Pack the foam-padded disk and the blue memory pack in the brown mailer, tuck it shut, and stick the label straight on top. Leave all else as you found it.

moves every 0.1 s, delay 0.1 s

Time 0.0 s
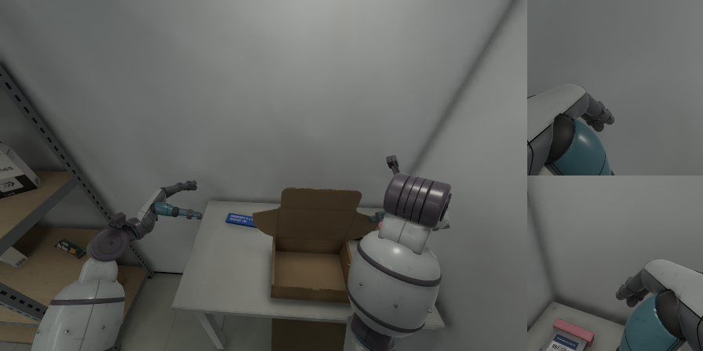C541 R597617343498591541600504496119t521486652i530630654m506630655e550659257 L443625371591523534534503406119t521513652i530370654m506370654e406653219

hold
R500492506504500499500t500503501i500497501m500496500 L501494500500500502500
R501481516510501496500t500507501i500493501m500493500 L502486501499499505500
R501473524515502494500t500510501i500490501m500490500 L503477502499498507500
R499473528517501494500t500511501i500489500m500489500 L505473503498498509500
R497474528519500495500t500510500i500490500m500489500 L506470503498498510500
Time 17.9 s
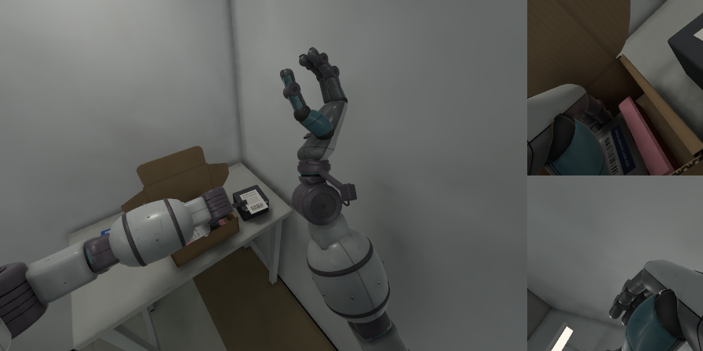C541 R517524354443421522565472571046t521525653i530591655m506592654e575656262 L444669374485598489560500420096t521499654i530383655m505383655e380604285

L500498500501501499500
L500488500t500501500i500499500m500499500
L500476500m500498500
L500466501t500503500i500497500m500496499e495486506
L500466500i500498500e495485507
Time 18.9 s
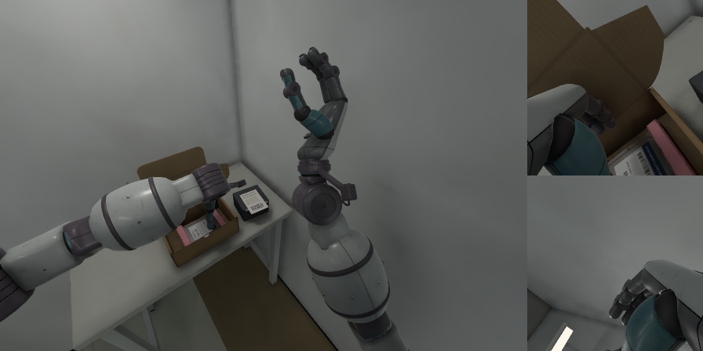C541 R517524353443421522565472571046t521525653i530591655m506592654e575656262 L446643372486599490560501420105t522504654i530379655m505377654e376595287

L493452480502502494500t500502500e477481489
L484451477502503493500i500498500e470480480
L476455474501503492500t500501499i500499500e466482471
L469457474502504490500e461480461
L464463474502504489500e458480451
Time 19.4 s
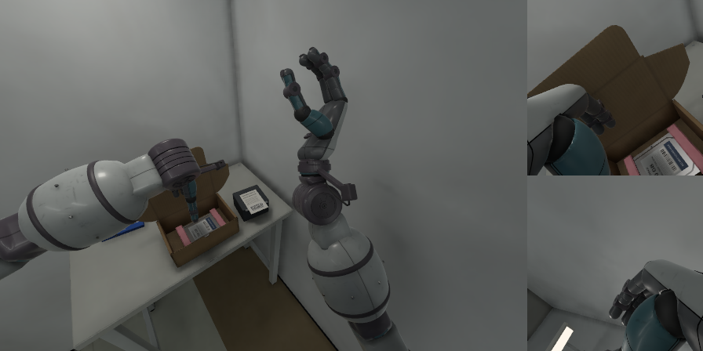C541 R517524353443421521565472571046t521525653i530591655m506592654e575656262 L439618361498600495556497417109t522506654i530377655m505377654e364586279

L457469475501504488500e457480442
L451474477502505487500e457476432
L446484480502505485500e460474423
L443491484503505484500e466471420
L441499490504505484500e474470422
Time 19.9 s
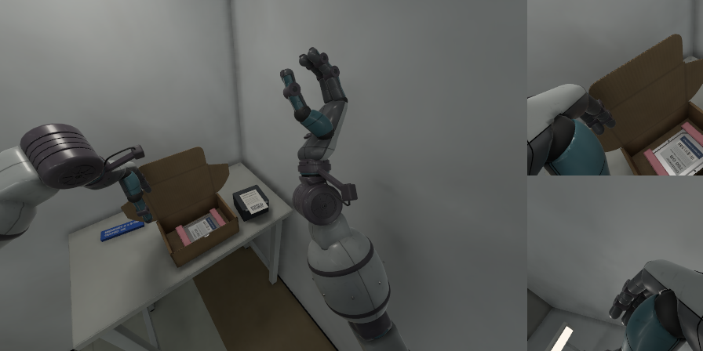C541 R517524353442421521565472571046t521525653i530591655m506592654e575656262 L416605349520598498546489412109t522506653i530377655m505377654e342575247

L440508495504504485500e481471430
L442515500505503486500
L444523504506503486500
L447528509508502487500
L449533511509501489500
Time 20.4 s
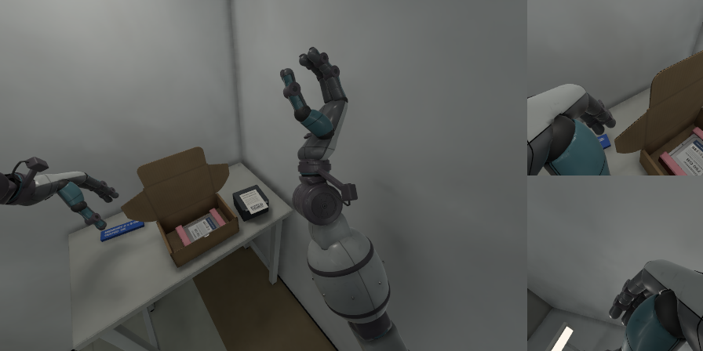C541 R517524353443421522565472571046t521525653i530591655m506592654e575656262 L387611348544590503535486408109t522506653i530377655m505377654e332561215

L453539513509500490500
L456541515509499491500
L461544516510499493500
L464545517511499494500
L467548518512499494500
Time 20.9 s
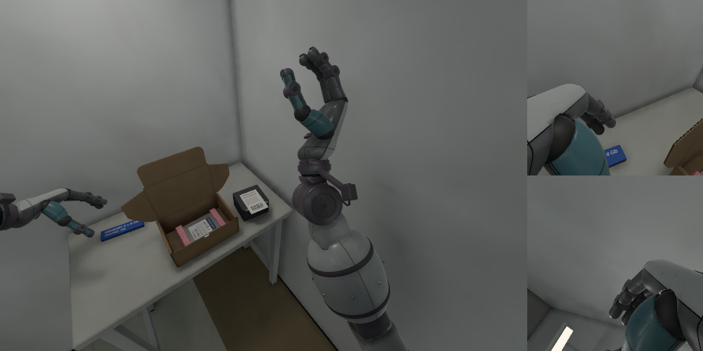C541 R517524353443421522565472571046t521525653i530591655m506592654e575656262 L366631356558580516532496405109t522506653i530377655m505377654e333565210

L469549519512499495500
L473551519513499496500e518554513
L478550519513499497500e525562513
L486545517512499497500e529562513
L494537513510499497500
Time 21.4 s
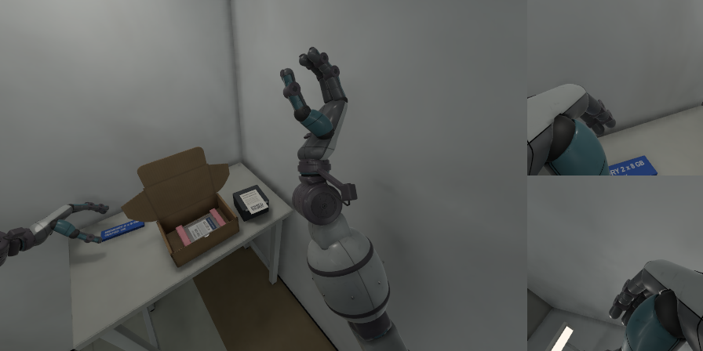C541 R517524353443421522565472571046t521525653i530591655m506592654e575656262 L353652367565570531532513406109t522506653i530377655m505377654e341591217

L498521507506499498500
L500508502
hold
hold
hold
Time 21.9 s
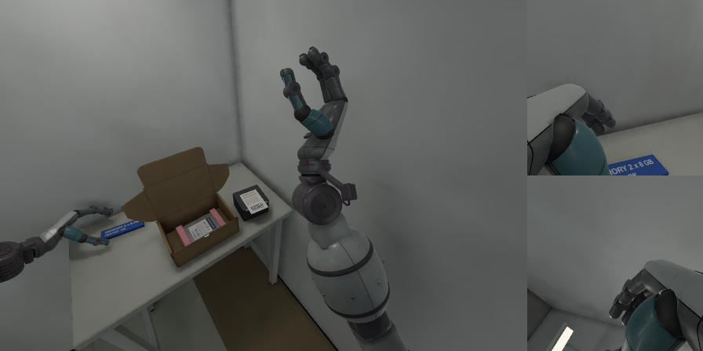C541 R517524353443421522565472571046t521525653i530591655m506592654e575656262 L351662371567564538533520408109t522506653i530377655m505377654e349605220

hold
L509509505t500495500i500503500m500504500
L519517509t500491500i500506500m500507500
L523520511t500489500i500509500m500510500
L518516511500499500500t499489500i500510500m500511500
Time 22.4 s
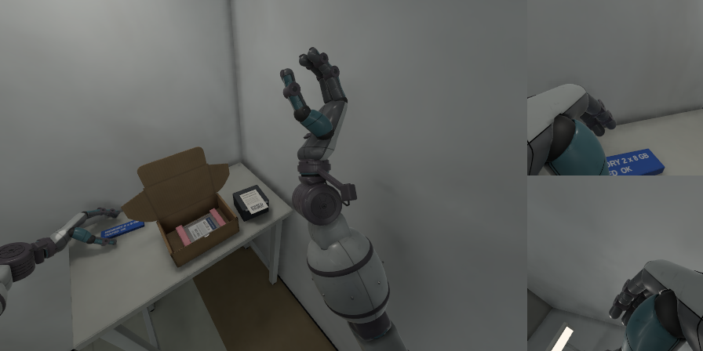C541 R517524353443421522565472571046t521525653i530591655m506592654e575656262 L357667373567564538533520408098t522500653i530382655m505382654e351608222

L511510506t499489500i500511500m500511500
Lt498494500i500511500m500511500
Lt497494500i500504500m500505500
Lt497495500i500503500m500504500
L500503501m500501500
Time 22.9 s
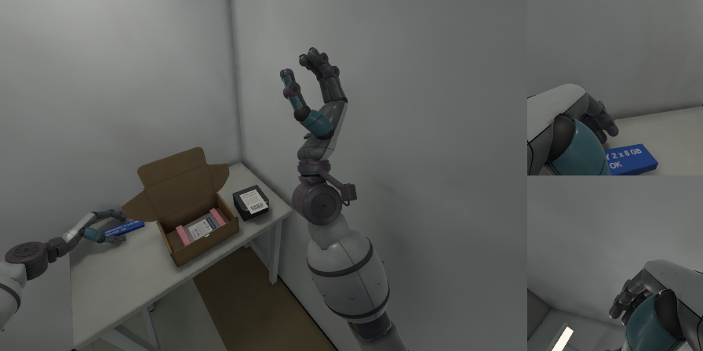C541 R517524353443421522565472571046t521525653i530591655m506592654e575656262 L360669375567564538533519408074t525490653i530396655m506396654e353610225

Lt497488500i500507500m500504500
Lt497480499i500513499m500507499
L499502500500499501500t498469495i500520497m500511498
Lt500468493i500522496m501514498
L499500500501500500500t501474493i500519496m501515498
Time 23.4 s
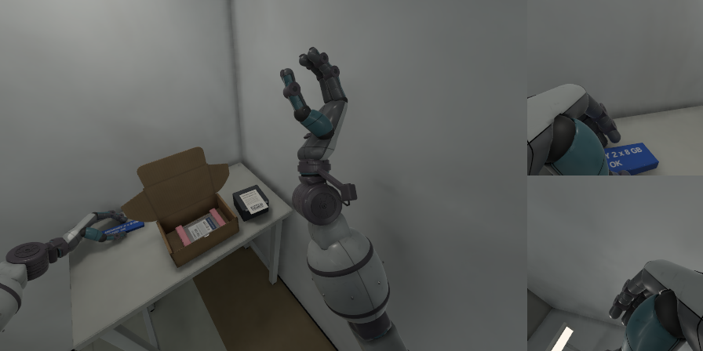C541 R517524353443421522565472571046t521525653i530591655m506592654e575656262 L360670375566565538534519408036t523465651i530412653m506405653e353610224

Lt501481494i500514497m501517497
Lt499483495i500509498m501520496
Lt499483495i500506499m501522495
Lt498482494i500504499m501523494
Lt499479493i500504499m501523494
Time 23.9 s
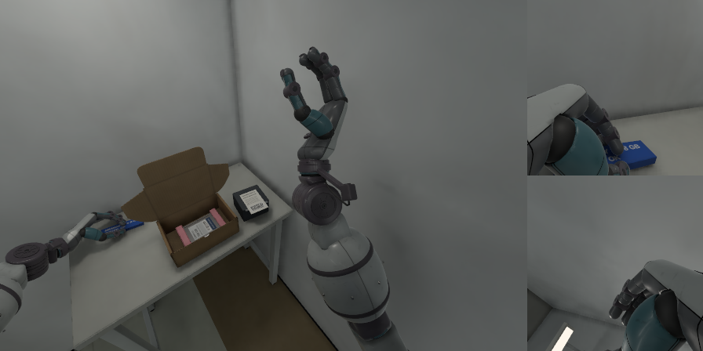C541 R517524353443421522565472571046t521525653i530591655m506592654e575656262 L360670375566564538534520408022t525460651i530431649m506405655e353611224

Lm501524494
hold
Lt498478492i500502500m501525493
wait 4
L501496501
L501487501t497479493m501526493
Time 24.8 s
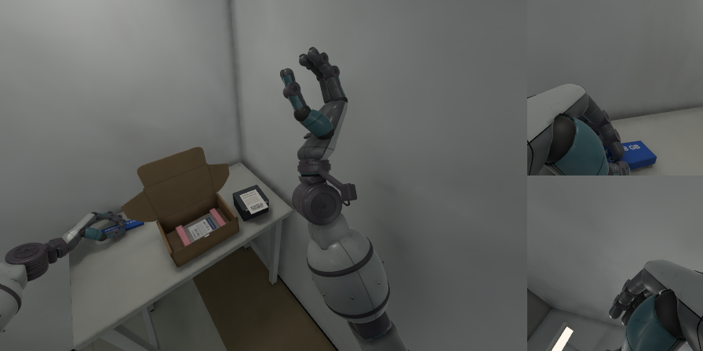C541 R517524353443421522565472571046t521525653i530591655m506592654e575656262 L360670375566564539534521408019t525459651i530436648m505405656e353611224

L500475500499500500500e486479497
L498467498498501501500t497480494i500499501m502525493e481470496
L498458496497502502500t497482494i500497501m502522493e477461495
L500451494496503504500t496484495i500496502m502521494
L500444492495503505500t496486496i500495502m502520494
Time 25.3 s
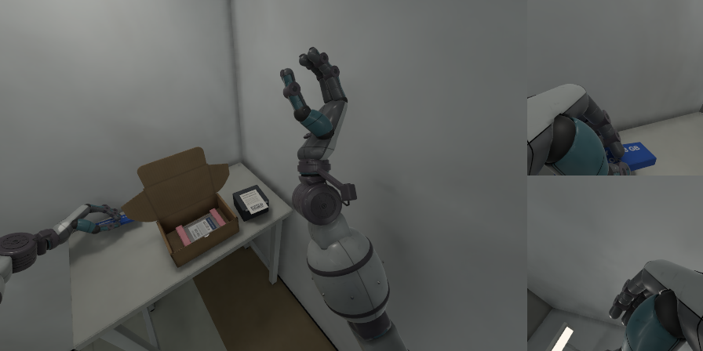C541 R517524353443421522565472571046t521525653i530591655m506592654e575656262 L360659375566566537533519407020t525461652i530435649m504406656e346599222

L502444490494502505500t495488496
L504444488494502505500t495488496i500497501m502519494
L507444487494502505500t496488497i500497501m502518495
L510445486495501505500
L513447484495500506500t498483495i500501500m501518495
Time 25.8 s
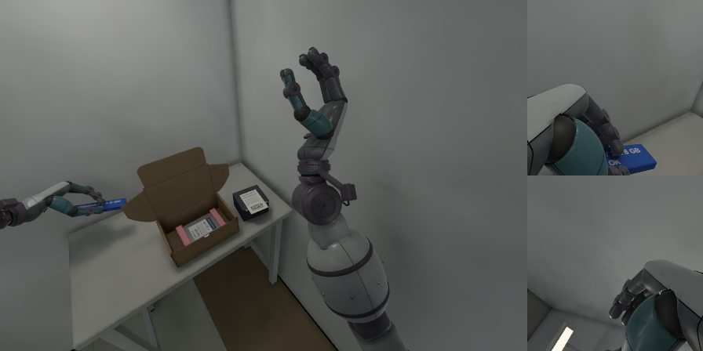C541 R517524353443421522565472571046t521525653i530591655m506592654e575656262 L362627368560575527528512405025t522464653i530429651m505408656e335573216

L518450481496500506500t499481494
L524454479497499505500
L533462478499497503500t499482495
L542472478501495502500
L548486481503493500500
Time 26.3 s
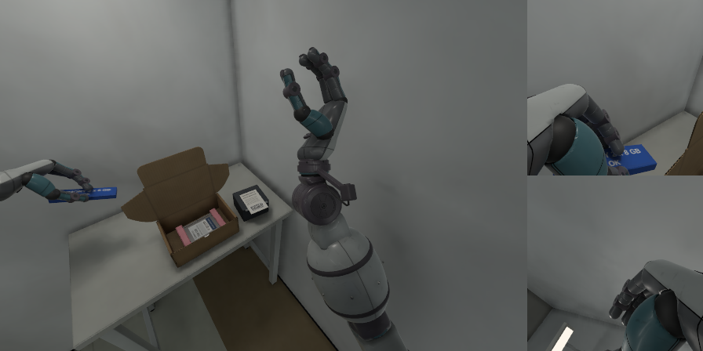C541 R517524353443421522565472571046t521525653i530591655m506592654e575656262 L373603358551582524530509405025t522464653i530430651m505409656e332556207

L551501486504492498500
L552514492505492496500t499484496i500499500
L551522497506493495500e501519509
L549528501507493494500e503529515
L547531505507493494500
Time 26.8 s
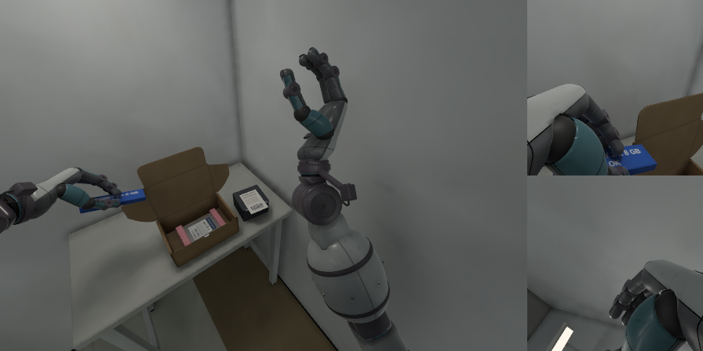C541 R517524354443421522565472571046t521525653i530591655m506592654e575656262 L399604352550578538543515411026t522465653i530430651m505409656e332557205

L544534508506494494500
L542535511505494495500t500484496
L540536514504495496500
L539537517504495496500
L538538519503495497500e530560524
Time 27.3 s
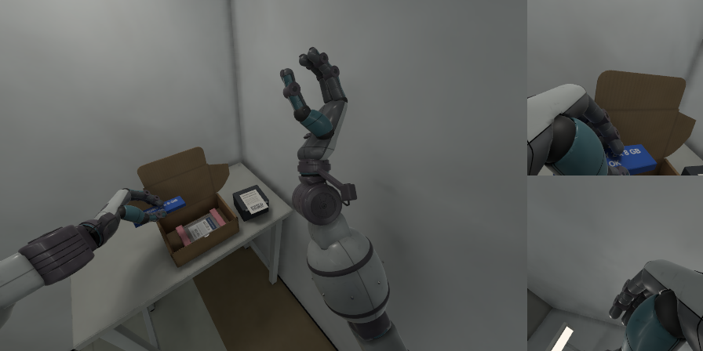C541 R517524353443421522565472571046t521525653i530591655m506592654e575656262 L423622357552569551554519418026t522465653i530429651m505409656e339584217

L537538520502496498500
L533533521502497499500
L527530519501498499500t499485496i500499500
L518521513
L508510506
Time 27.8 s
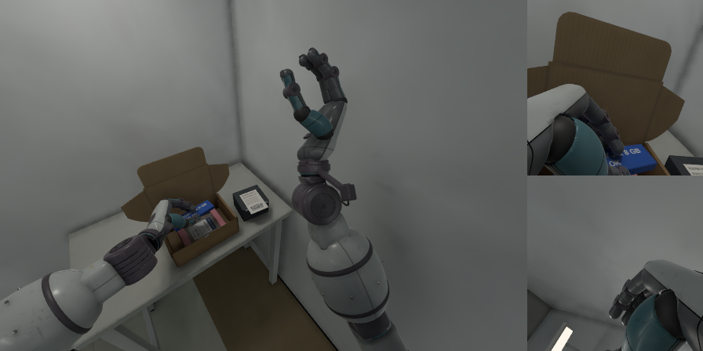C541 R517524354443421522565472571046t521525653i530591655m506592654e575656262 L441640368551565556560520423026t523465653i530429651m505409656e355612228

hold
Lt499484495i500501500
L499499499500499500500
L500500500
hold
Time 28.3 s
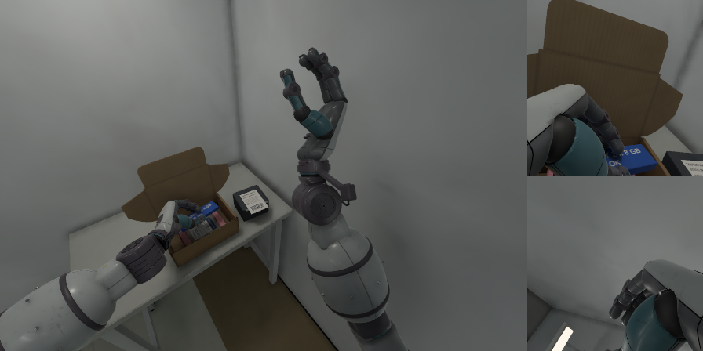C541 R517524354443421522565472571046t521525653i530591655m506592654e575656262 L443642369551564557561520423026t523465653i530429651m505409656e358615229

L499507501t499482495i500502500m501518494e499500501
L496517503t499481495e502503499
L495526504i500502499e506508497
L497528504t499482495i500500499e508511496
L499528502t499484496i500499500e508512495
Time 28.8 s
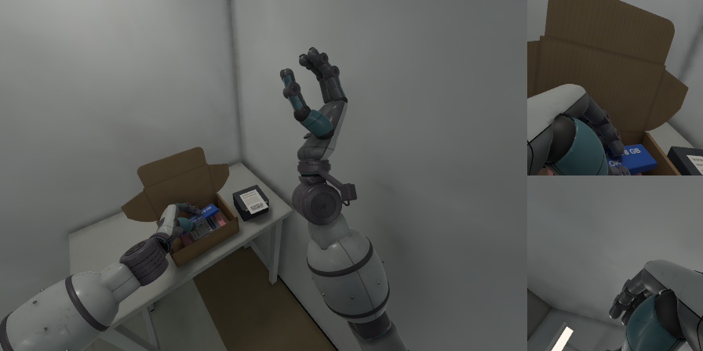C541 R517524354443421522565472571046t521525653i530591655m506592654e575656262 L442649370551564557561520423024t523464653i530431651m505409656e359617229

L499523501t499485496i500498501e508510496
L499515500e505506497
hold
Li500499500m501517495
hold
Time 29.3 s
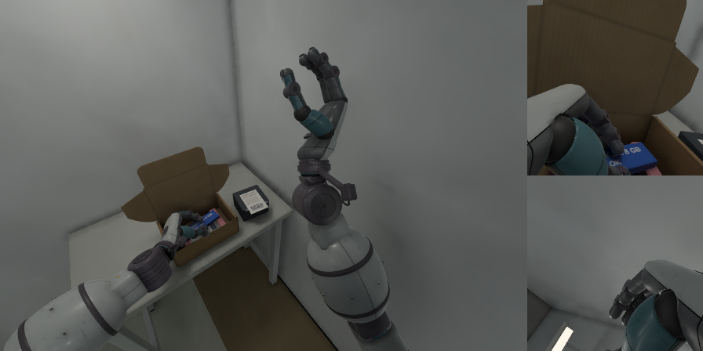C541 R517524353443421522565472571046t521525653i530591655m506592654e575656262 L441659371551564557561520423025t523465653i530430652m505409656e362621227

Lt498486496
L501501500t499493498m501509498
L501501500499500501500t501500500i500501500m500501500
Lt500501500i500500501m500499500
L500500500500500500500i500499500
L500494500501500499500t499501500i500498500m500499500
